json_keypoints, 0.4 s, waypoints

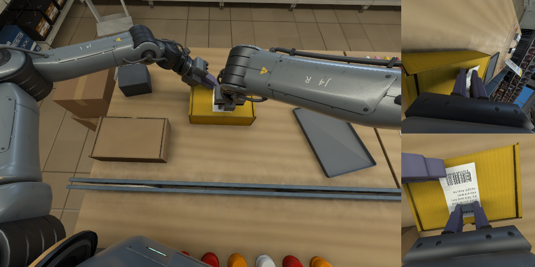R 541 40 953, 23 8 -97, 31 -95 0, 28. L 609 107 963, 23 -73 -65, 19 -62 76, 14. Base. Camera 213 19 1466, 34 12 -93, 34 -94 0
{"right": {"points": [512.8, 30.5, 1069.0, 533.1, 62.3, 952.6, 548.0, 16.9, 952.6]}, "left": {"points": [581.1, 194.6, 1040.1, 612.5, 96.9, 975.6, 606.0, 117.8, 949.7]}, "base": [0.0, 0.0, 0.000]}

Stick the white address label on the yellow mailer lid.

{"right": {"points": [511.9, 30.4, 1064.6, 532.4, 61.5, 948.1, 547.2, 16.3, 948.3]}, "left": {"points": [568.3, 230.5, 1053.5, 599.6, 132.7, 989.0, 593.1, 153.7, 963.0]}}
